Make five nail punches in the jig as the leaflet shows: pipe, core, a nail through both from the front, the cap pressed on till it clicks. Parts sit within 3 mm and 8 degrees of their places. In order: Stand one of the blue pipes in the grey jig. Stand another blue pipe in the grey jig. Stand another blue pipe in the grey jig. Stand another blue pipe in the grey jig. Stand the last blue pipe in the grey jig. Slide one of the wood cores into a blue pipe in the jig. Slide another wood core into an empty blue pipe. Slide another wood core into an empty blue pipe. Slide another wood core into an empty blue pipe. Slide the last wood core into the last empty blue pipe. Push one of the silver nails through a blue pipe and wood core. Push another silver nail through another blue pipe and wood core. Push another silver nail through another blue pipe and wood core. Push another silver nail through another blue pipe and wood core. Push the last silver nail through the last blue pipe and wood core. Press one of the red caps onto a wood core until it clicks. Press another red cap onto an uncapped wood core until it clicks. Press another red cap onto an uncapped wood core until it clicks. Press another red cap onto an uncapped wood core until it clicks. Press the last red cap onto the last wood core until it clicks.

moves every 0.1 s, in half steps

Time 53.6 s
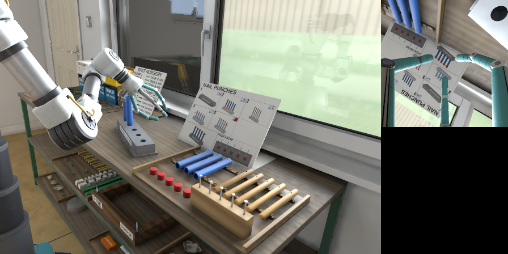C519 R476577523564574521454515588051t500468699i527516699m473516699e426557424

R610536422480490537500e573458446
R612536422481490539500
R614536421481490539500
R612536422483488539500
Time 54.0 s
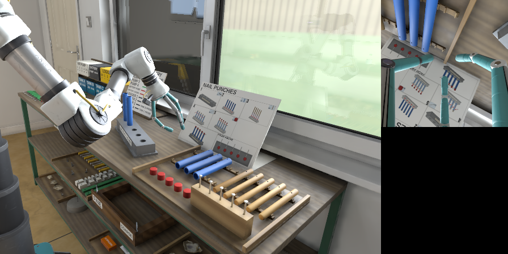C519 R493585510546588515446514583051t500468699i527516699m473516699e437550416

R612536422483488539500
R612536422483488541500
R614536421483488541500
R611536424485488540500
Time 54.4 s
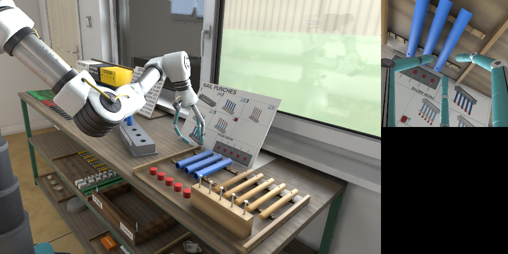C519 R511593496524597507438509578051t500468699i527516699m473516699e447541414

R604534429486490538500
R589530437488492531500
R570524449491492526500
R548516464495494516500
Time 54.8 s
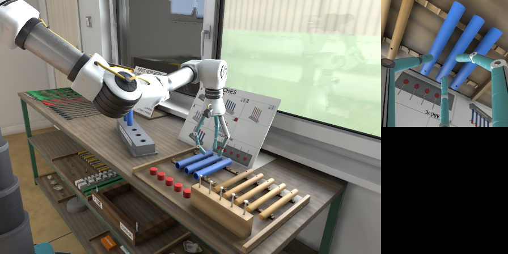C519 R524598486505600502433502574051t500468699i527516699m473516699e456530421

R525506480
hold
hold
hold
